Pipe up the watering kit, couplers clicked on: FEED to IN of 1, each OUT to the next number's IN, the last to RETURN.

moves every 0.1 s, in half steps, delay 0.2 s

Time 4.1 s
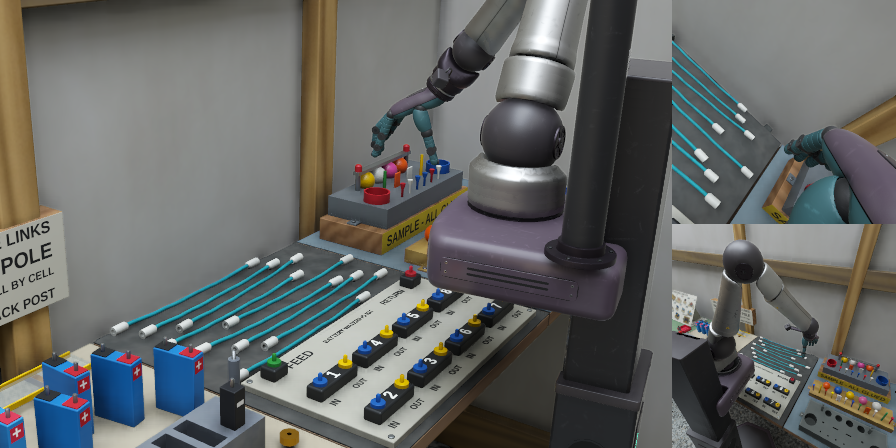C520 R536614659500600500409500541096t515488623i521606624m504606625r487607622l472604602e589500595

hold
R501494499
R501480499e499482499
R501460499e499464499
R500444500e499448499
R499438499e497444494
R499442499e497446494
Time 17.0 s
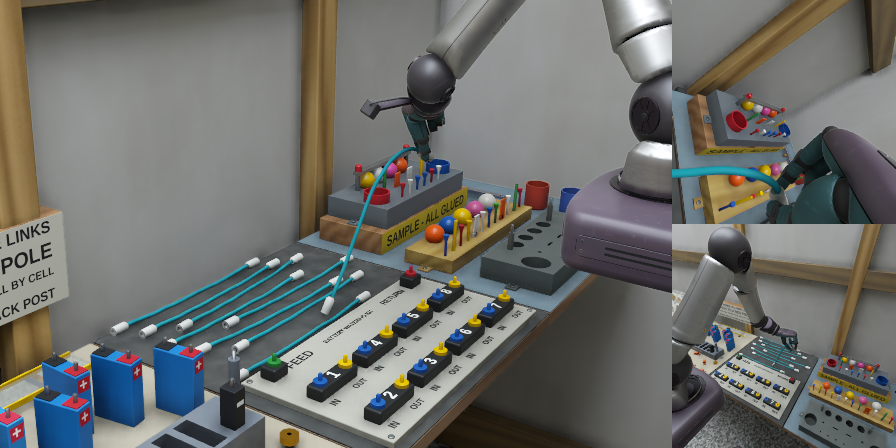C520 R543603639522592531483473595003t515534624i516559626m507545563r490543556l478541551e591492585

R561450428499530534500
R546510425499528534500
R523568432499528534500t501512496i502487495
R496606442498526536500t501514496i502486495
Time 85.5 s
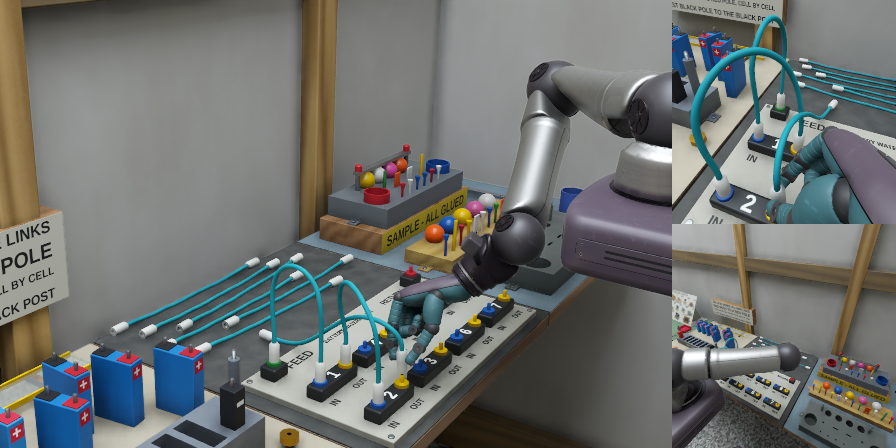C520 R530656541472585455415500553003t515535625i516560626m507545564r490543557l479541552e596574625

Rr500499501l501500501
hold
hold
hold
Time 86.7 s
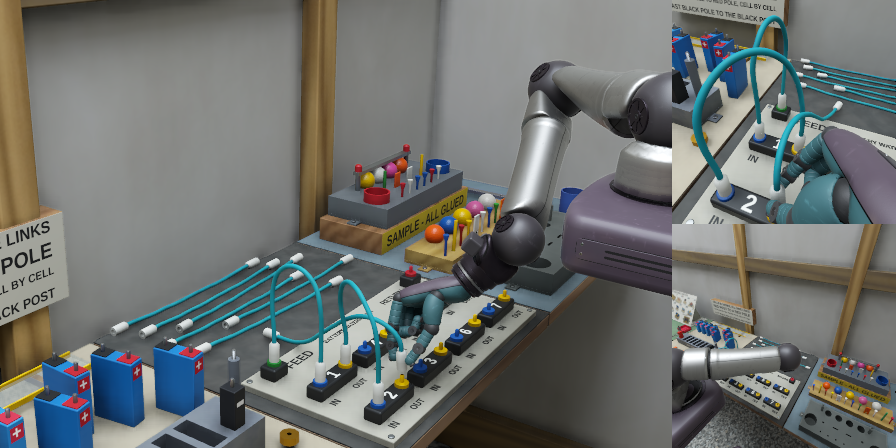C520 R529656541472585455415500552003t515534625i515561626m507545565r490542558l478541552e597574625

hold
hold
hold
hold
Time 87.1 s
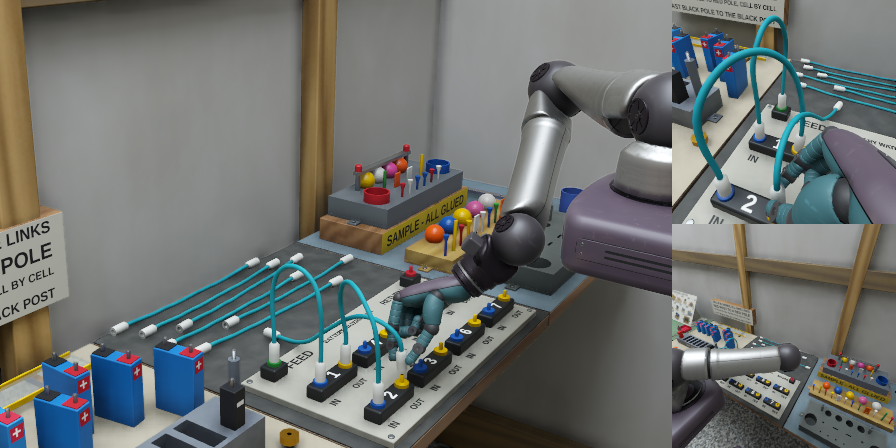C520 R529656541472585455415500552003t515534625i515561626m507545565r490542558l478541552e597574625

hold
hold
hold
hold
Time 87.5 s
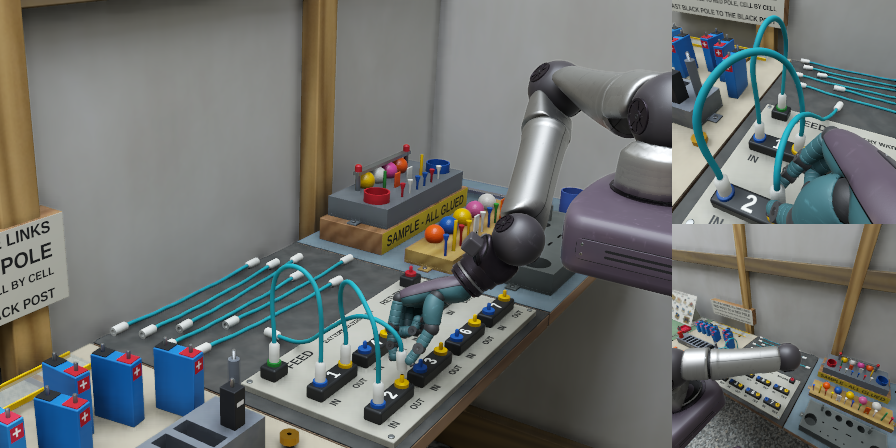C520 R529656541472585455415500552003t515534625i515561626m507545565r490542558l478541552e597574625

hold
hold
hold
hold
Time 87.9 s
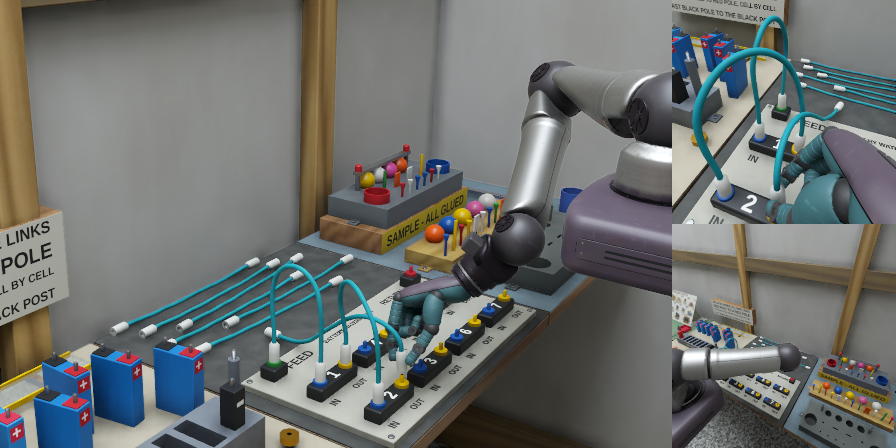C520 R529656541472585455415500552003t515534625i515561626m507545565r490542558l478541552e597574625

hold
hold
Rt500508498
hold
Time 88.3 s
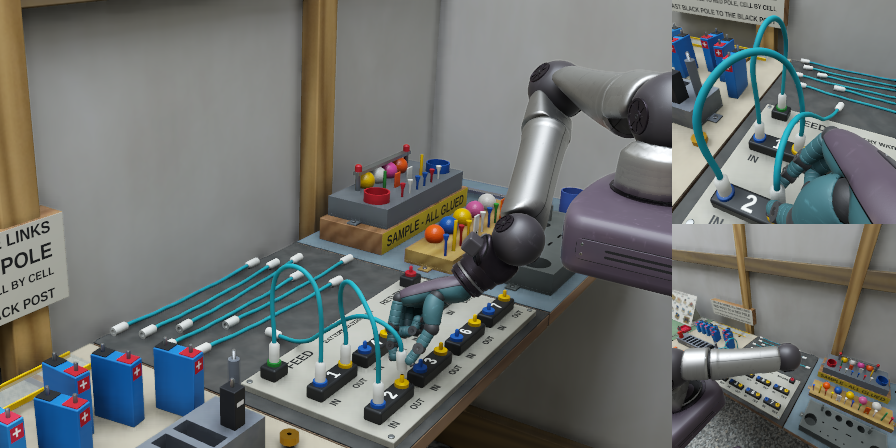C520 R529656541472585455415500552003t515534625i515561626m507545565r490542558l478541552e597574625

hold
hold
R502504497
R504510495
R504516495
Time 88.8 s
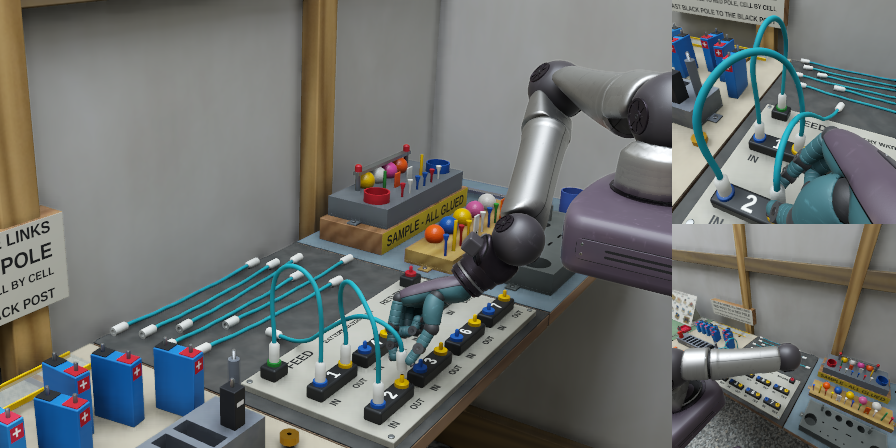C520 R529656541472585455415500552003t515534625i515560626m507545565r490542558l478541552e597574625

R504518495503500500500
R502512497515502494500
R501504496528502486500
R501500496537502480500
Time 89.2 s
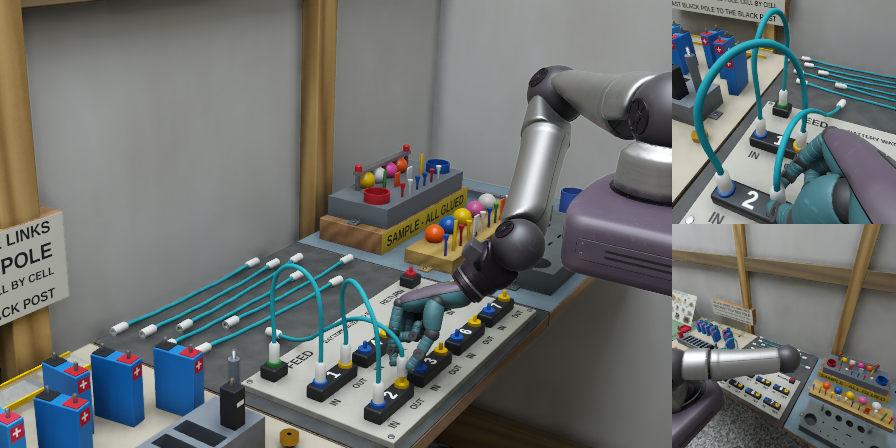C520 R530658540473585455415500552003t515534625i515560626m507545565r490542558l478541552e596576624

R501500496543500480500t500510497i502490497e388488456
R502500494543500480500t499511496i502488496m500500499r500501499l500500499
R502500494544502478500t499513496i502487495
R501502496544502478500t501514496i502485495
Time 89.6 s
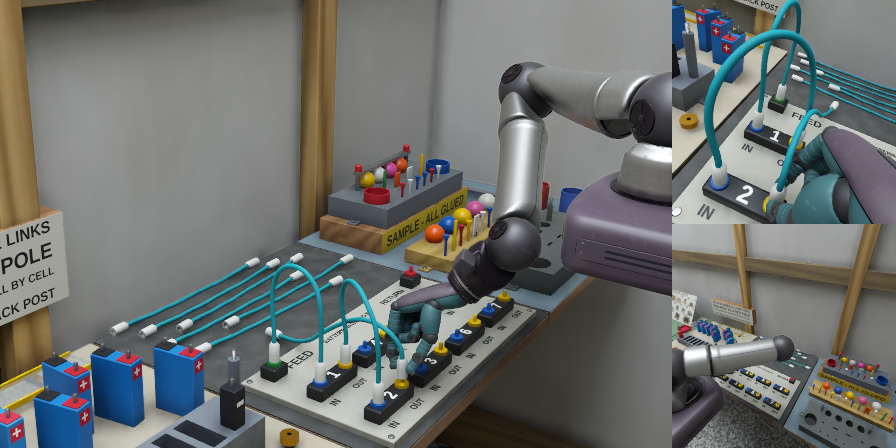C520 R530659540480594472415498553003t516534625i516560626m507545565r490542558l478541552e581574620

R502502497543502480500t501516495i502483494m500500499r500500499e410508440
R504502498531500486500
hold
Ri503483494
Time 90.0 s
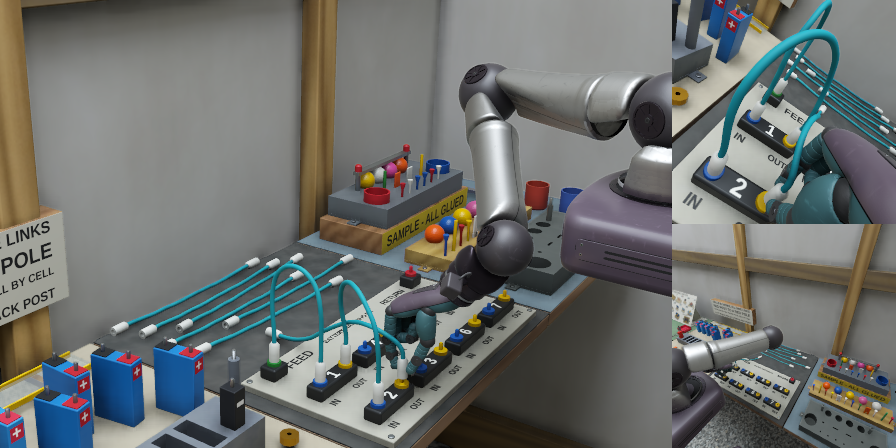C520 R530659540492600496415495552003t516535625i516560626m507545564r490543557l478541551e564573610

hold
hold
R504502501t500520493i503479492
R503506500t502531486i506469485m500500501
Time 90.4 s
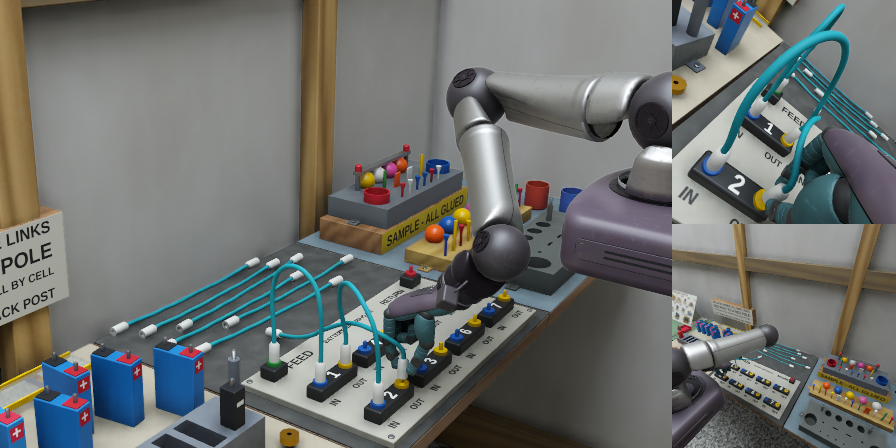C520 R530659540495600503415494552002t517535625i516560626m507545563r490543556l478541551e560574607

R503512500t503537481i508463479
R503520500t503537481i508462479m500501500
R503526502m500500499
R503530502
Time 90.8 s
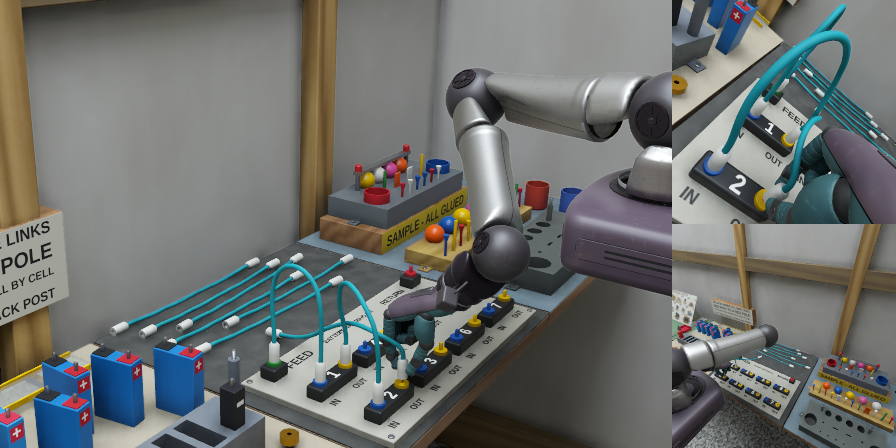C520 R530660540495600503415494552001t517536624i516560626m507545564r490543556l478541551e560575607

R505528504
hold
R503518502
hold
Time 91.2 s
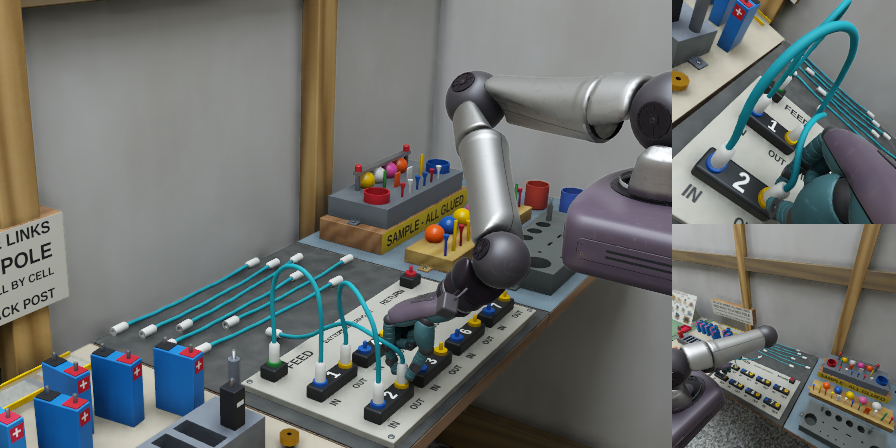C520 R530662540494600503415494552001t517536624i515560626m507545563r490543556l478541551e559576606

hold
R503510502t502530486i506468484r500501499l500501499
R503502502t501523491i505475490
R502494501t500518493i504479492
R503488500t499515495i503482494
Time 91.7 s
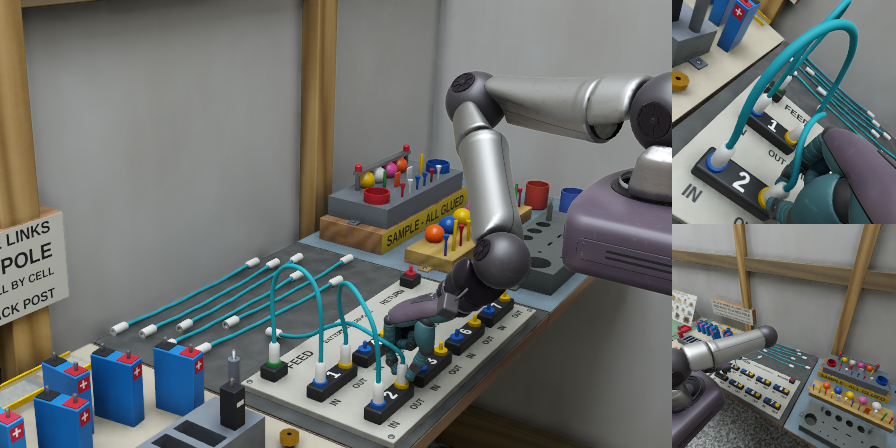C520 R530662540494600503415493552001t517536624i516560626m507545563r490543556l478542551e559576606

R501488498t499513496i502484495
Rt499512496i501486495
Rt499511497i502487496
Ri502488496
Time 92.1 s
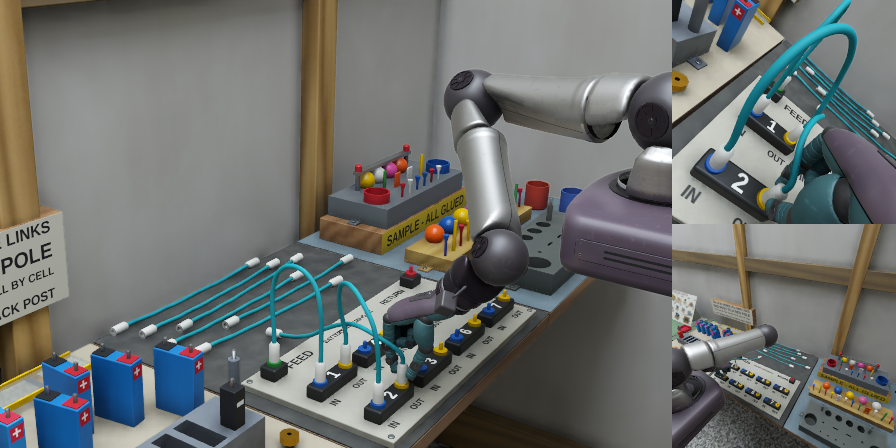C520 R530661540495600503415494552003t517535625i515560626m507545563r490543555l478542550e559575606

Rt499510497r500500501l501499501
R504492501i501489497m500500501
R506486505502494497500t499506498i501493498m500500502r500498502l501499502e506488505
R509476512505486494500t499499499i500500499m500499504r500499503l501499503
R511462528510474490500t499494500i500504499m500499509r500498508l501498506
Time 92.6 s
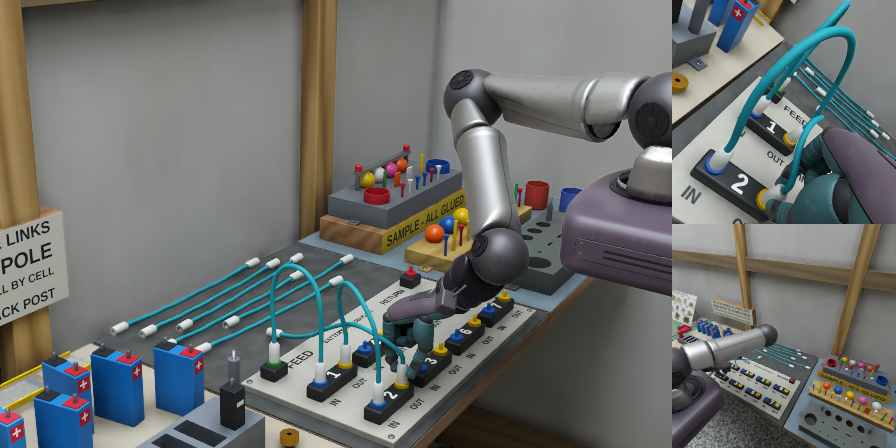C520 R530660540495600503415494552003t516535625i515561627m507545563r490543556l478541551e559575606

R512450547512466487500t500493500i500505499m500499506l500499504
R504452568516460485500t500494500e558376539
R493462582515458486500m499500502r500500502l500500502
R476478589516456489500t500499500r500500502
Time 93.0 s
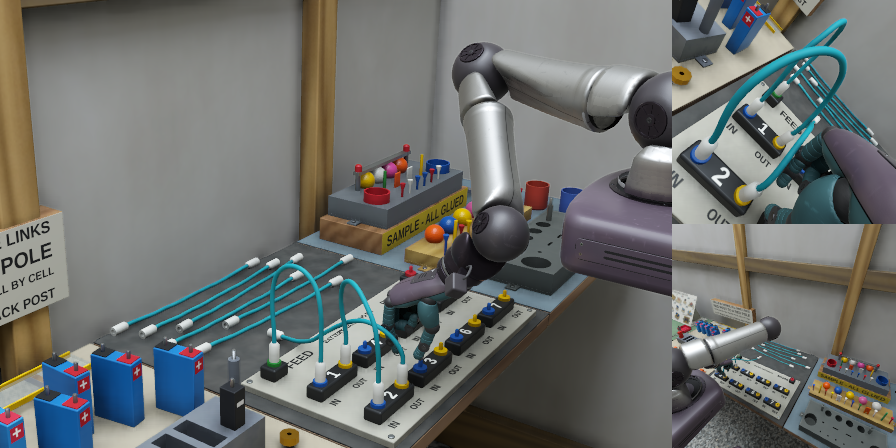C520 R531654545501600509408497538010t515529625i515565625m507543571r490541564l479540557e562565609

R460490587514454491500m500500502
R446500582516454495500m500500502l500500501e542424501
R435506574515454496500l500500501e525446496
R430510567516456499500e512464494
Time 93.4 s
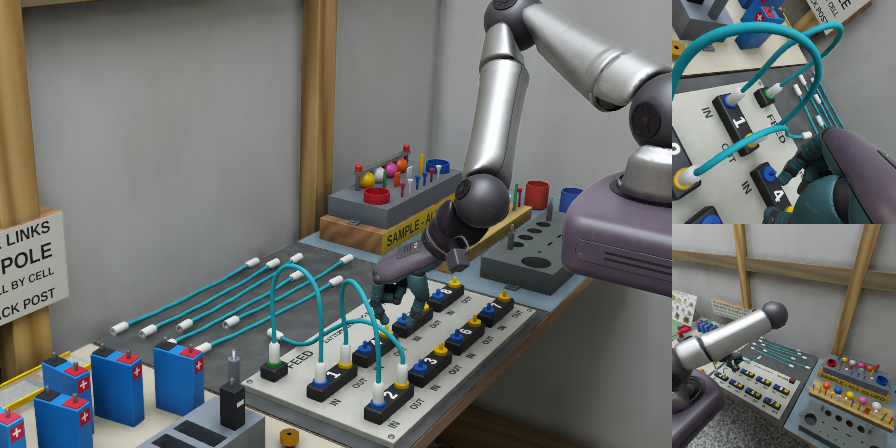C520 R527650560504598519401501512012t515527625i515566625m506543573r490541566l479539558e573544614

R425510564516456502500e502474491
R423512560516456505500e493488490
R421512556518456506500e489500494
R417514550518456509500
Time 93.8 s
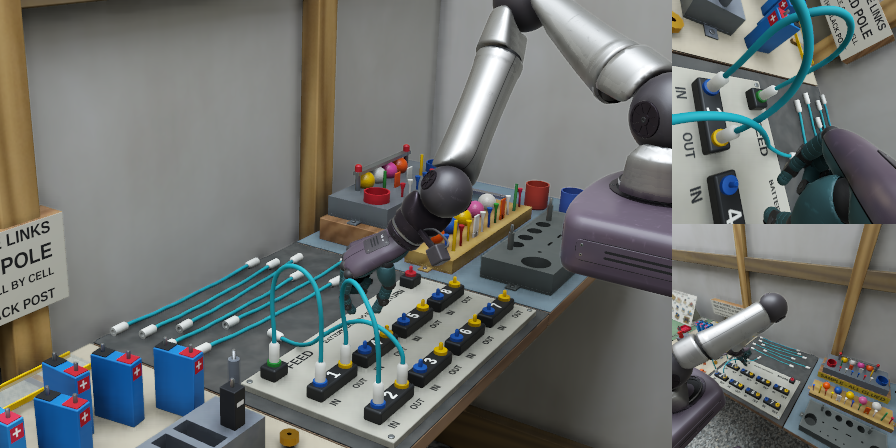C520 R514652573498596529401502486012t515527625i515566625m506543574r490541566l478539559e576536613

R417516548520456510500
R416518542519458512500
R414520538520458513500
R417528530521460516500e489570514
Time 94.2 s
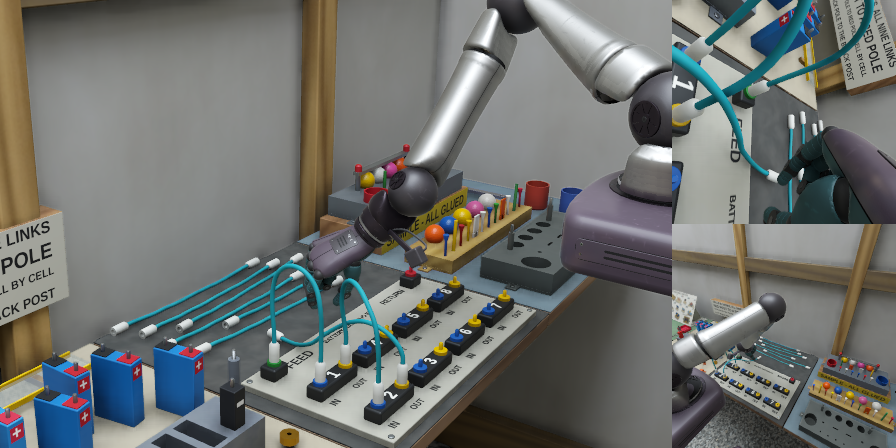C520 R497655583483591538409501457012t515527625i515566625m506543574r490541566l478539559e573538612

R422538524522462517500
R445548514521466518500
R468550509518472516500
R489536502512482511500
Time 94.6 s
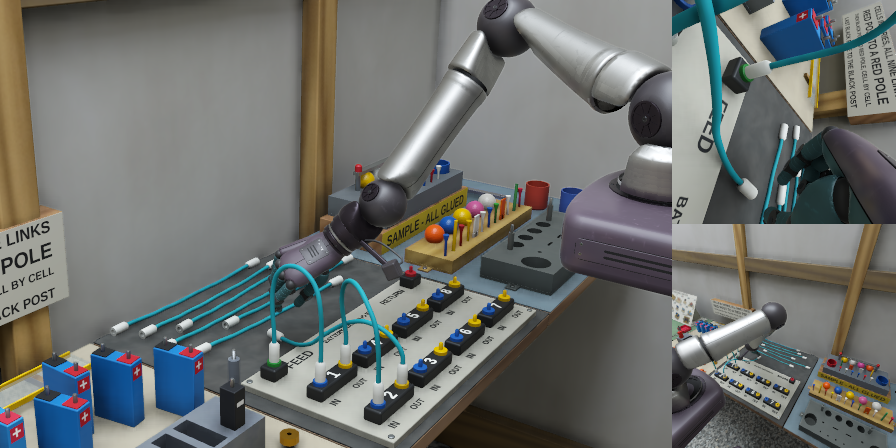C520 R484660588468584543420500440012t515527625i515566625m506543574r490541566l478539559e571546613

hold
hold
hold
hold
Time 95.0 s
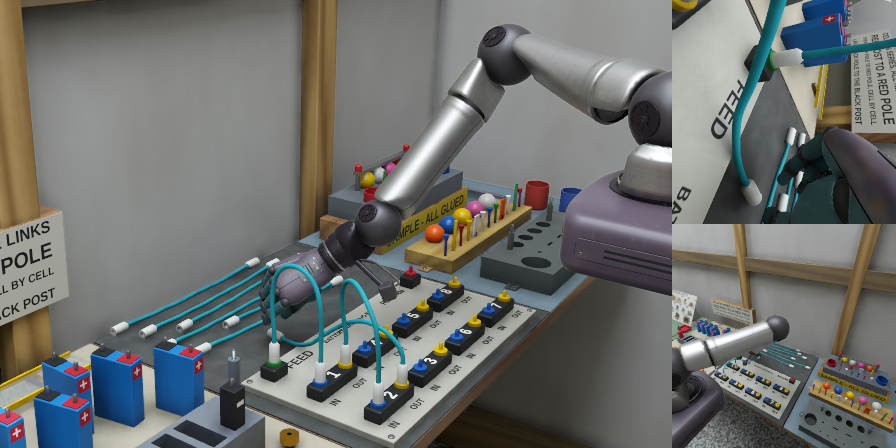C520 R480665588458579545427500432012t515527625i515566625m506543574r490541566l478539559e573558616

R505508496508502509500
R506516495516504515500
R509522492522506521500
R507522490522506521500e506566502
R506528492516504515500
